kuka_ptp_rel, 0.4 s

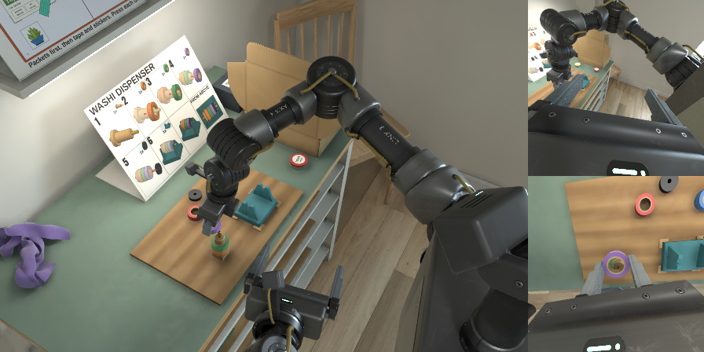R joints 107 37 -113 100 -70 -1 -25, 587 -296 127, 23 -2 -97, -7 -100 0, 43. L joints 95 27 -63 143 -40 -16 -58, 318 -71 402, 3 -97 -24, -100 -3 -1, 110. Torso joints 666. Camera 233 383 1086, 22 -65 -72, -94 -33 1

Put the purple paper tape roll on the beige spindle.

R: PTP_REL {A1 -1.45, A2 0.83, A3 -0.97, A4 2.88, A5 1.49, A6 -2.61, A7 1.79}
R: GRIP(35.6)
L: PTP_REL {A1 0.33, A2 -0.09, A3 0.04, A4 0.18, A5 -0.08, A6 -0.13, A7 0.42}
